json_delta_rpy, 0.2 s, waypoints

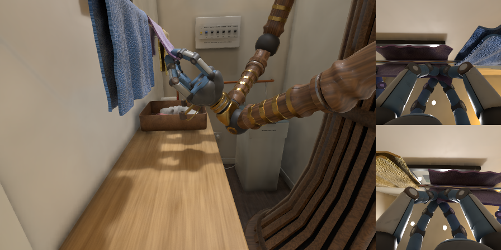R 586 -100 1190, 68 -8 72, -48 70 53, 10, tips 0 -16 176, 14 -2 175, 0 14 175, -15 1 176. L 586 63 1189, 69 1 72, 51 71 -49, 9, tips 0 16 176, 13 2 175, -2 -12 175, -12 -1 174. Base. Camera 534 632 1202, 3 -93 -36, -100 -2 -3

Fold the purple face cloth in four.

{"right": {"position": {"x": -7.3, "y": 0.9, "z": -9.9}, "rotation": {"roll": -0.3, "pitch": 6.1, "yaw": 0.0}, "grip": 0.00, "thumb": {"thumb_x": 0.0, "thumb_y": 6.3, "thumb_z": -3.4}, "index": {"index_x": -10.1, "index_y": 1.5, "index_z": -5.4}, "middle": {"middle_x": 0.6, "middle_y": -9.6, "middle_z": -5.2}, "ring": {"ring_x": 11.4, "ring_y": -1.1, "ring_z": -6.2}}, "left": {"position": {"x": -7.3, "y": 0.7, "z": -9.9}, "rotation": {"roll": 0.2, "pitch": 6.2, "yaw": 0.0}, "grip": 0.00, "thumb": {"thumb_x": 0.0, "thumb_y": -6.7, "thumb_z": -3.4}, "index": {"index_x": -10.0, "index_y": -2.0, "index_z": -6.0}, "middle": {"middle_x": 2.0, "middle_y": 9.4, "middle_z": -5.3}, "ring": {"ring_x": 7.5, "ring_y": 1.4, "ring_z": -4.3}}, "base": {"forward": -0.1, "left": 0.0, "turn_left": 0.0}}
